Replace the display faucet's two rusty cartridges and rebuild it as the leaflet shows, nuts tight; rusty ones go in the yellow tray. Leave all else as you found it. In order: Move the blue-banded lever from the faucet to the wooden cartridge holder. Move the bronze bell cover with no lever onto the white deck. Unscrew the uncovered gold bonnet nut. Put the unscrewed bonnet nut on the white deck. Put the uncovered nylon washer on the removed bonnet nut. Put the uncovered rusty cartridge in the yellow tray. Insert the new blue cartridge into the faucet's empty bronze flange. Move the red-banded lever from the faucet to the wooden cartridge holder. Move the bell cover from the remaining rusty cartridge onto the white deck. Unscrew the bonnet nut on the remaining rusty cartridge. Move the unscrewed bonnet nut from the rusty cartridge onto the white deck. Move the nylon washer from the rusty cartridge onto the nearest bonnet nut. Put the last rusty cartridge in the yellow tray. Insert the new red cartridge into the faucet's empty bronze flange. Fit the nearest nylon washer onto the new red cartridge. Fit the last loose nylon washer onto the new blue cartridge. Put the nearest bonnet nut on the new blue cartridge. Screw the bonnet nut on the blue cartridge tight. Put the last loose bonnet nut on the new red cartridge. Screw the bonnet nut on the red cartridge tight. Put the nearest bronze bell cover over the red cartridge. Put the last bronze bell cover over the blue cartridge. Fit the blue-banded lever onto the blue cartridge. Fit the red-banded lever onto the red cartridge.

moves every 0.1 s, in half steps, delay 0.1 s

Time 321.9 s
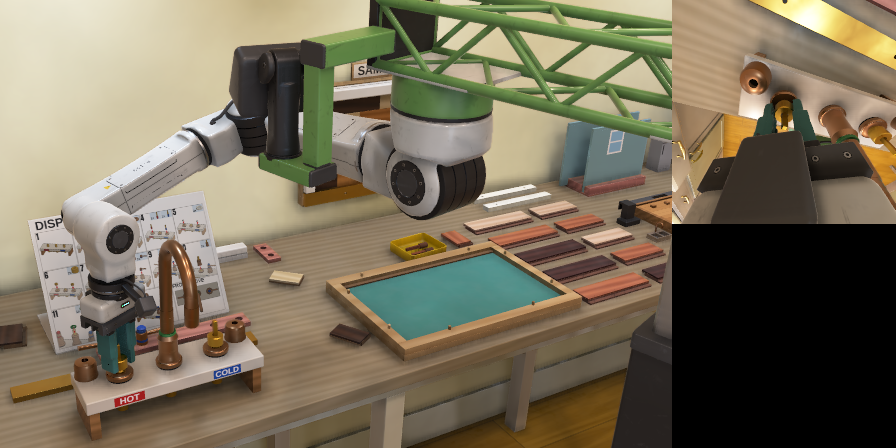C524 R421692539500600500561500579026e472608599

R500500500500608500500
R500500500500610500500e505510504
R500500500500610500500
R500500500498610499500
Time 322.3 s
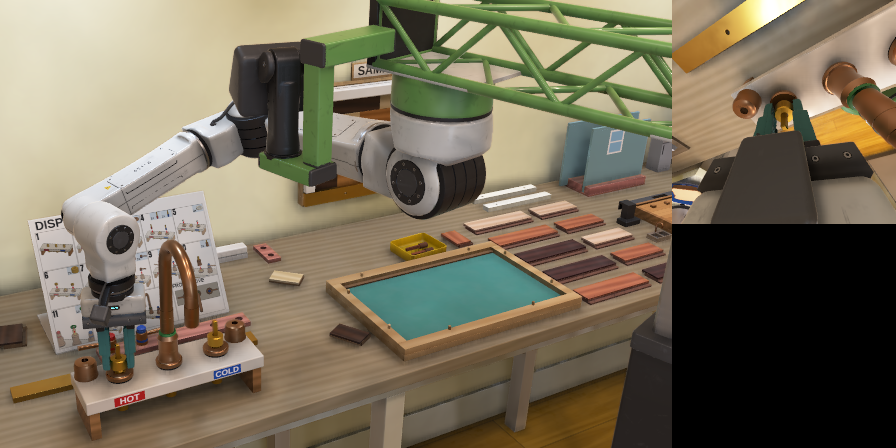C524 R421692539500600500599500513026e473609599

R500500500498608499500
R500500500500608500500
R500500500500610500500
R500500500498610499500
